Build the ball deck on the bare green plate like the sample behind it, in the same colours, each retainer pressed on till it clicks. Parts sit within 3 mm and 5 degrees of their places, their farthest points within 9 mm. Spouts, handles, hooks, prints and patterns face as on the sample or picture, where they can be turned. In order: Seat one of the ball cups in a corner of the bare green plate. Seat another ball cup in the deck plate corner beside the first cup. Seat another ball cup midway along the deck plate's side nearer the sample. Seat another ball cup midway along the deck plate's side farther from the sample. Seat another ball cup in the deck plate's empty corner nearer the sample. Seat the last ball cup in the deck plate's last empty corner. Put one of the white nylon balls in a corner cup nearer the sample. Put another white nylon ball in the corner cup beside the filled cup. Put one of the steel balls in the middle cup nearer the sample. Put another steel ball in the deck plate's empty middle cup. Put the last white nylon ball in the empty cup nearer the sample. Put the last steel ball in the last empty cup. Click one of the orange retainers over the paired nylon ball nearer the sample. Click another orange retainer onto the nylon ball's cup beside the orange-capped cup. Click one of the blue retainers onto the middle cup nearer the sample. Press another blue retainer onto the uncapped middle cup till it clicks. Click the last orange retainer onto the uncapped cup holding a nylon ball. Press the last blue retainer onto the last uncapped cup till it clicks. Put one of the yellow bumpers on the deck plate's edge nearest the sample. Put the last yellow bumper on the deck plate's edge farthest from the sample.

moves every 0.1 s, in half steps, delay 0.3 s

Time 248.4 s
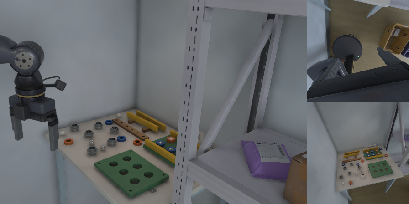C521 R426604423500600500592500460110e349515408

hold
B503499499
B510496498
B519493496
B529489494
B537486491
B545482489
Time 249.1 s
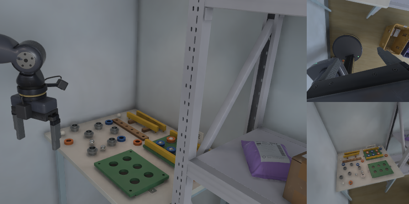C521 R428604425500600500592500460110e350515409

B551480488
B556478488
B560477487
B561476486
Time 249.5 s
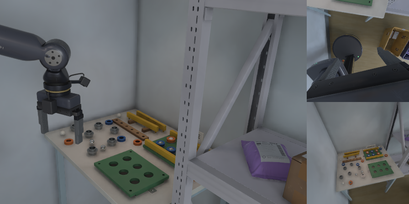C521 R442604435500600500590500457110e362515421

B561476486
B561476486
B559477486
B555479487
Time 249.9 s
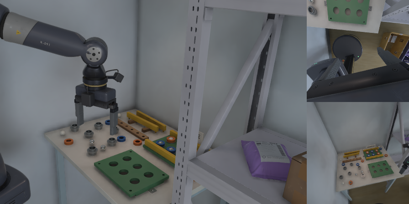C521 R464604451500600500589500454110e383515439

B549481489
B543484491
B535486492
B526490494
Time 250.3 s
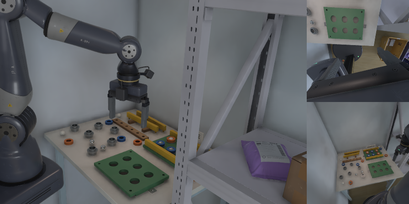C521 R486604465499600500587501450110e405515456

B518493496
hold
hold
hold
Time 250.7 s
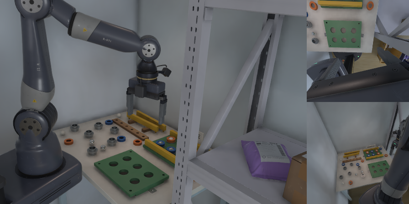C521 R497604472499600500586501448110e419515467

hold
hold
R488514525500502500460
R474528551500506500460
